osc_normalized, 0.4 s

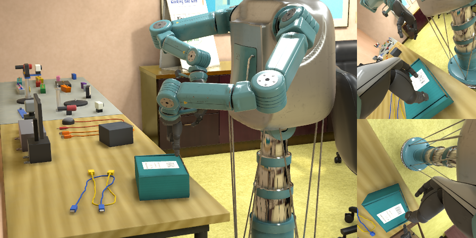R 322 -17 980, 69 49 -54, -65 8 -76, 32, tips 15 14 124, 15 79 125, 7 44 74. L 424 173 928, -5 0 -100, 16 99 -1, 34, tips 15 -13 125, 16 -80 126, 6 -44 73. Base. Camera 889 1803 1416, -27 -93 -23, -96 28 -2

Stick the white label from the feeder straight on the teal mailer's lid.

[0.000, 0.000, 0.000, 0.000, 0.000, 0.000, 0.33, 0.000, 0.000, 0.000, 0.000, 0.000, 0.000, 0.000, 0.000, 0.000, 0.033, 0.346, 0.174, 0.000, 0.000, 0.000, 0.18, 0.000, 0.000, 0.000, 0.000, 0.000, 0.000, 0.000, 0.000, 0.009, 0.000, 0.000, 0.000]
